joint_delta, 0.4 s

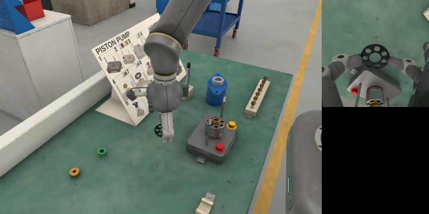R joints 35 31 23 125 -34 32 61, 479 -114 85, 1 -1 -100, 48 -88 1, 49, tips 0 -37 160, 30 102 174, 0 35 161, -30 103 173. Torso joints 841. Base. Camera 270 418 609, 30 -73 -61, -93 -37 -1

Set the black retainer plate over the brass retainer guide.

R608414571533542568312485t500510496i500497502m500486495r500500500
